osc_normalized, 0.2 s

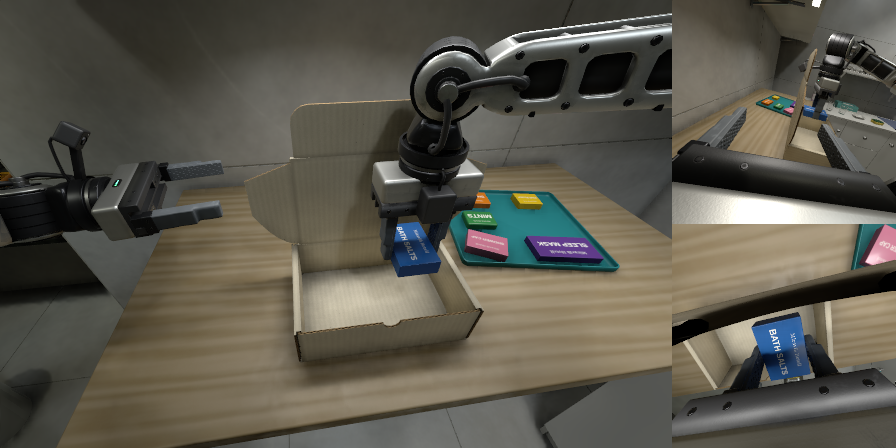R 396 -126 1005, 0 0 -100, 7 -100 0, 54. L 469 139 1067, 21 -98 0, -98 -21 0, 100. Base. Head -4 40. Camera 125 -6 1279, 76 -5 -64, -7 -100 0

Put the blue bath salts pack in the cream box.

[-0.001, -0.005, -0.167, 0.000, 0.000, 0.000, 0.06, 0.000, 0.000, 0.000, 0.000, 0.000, 0.000, -0.82, 0.000, 0.000, 0.000, 0.000, 0.000]
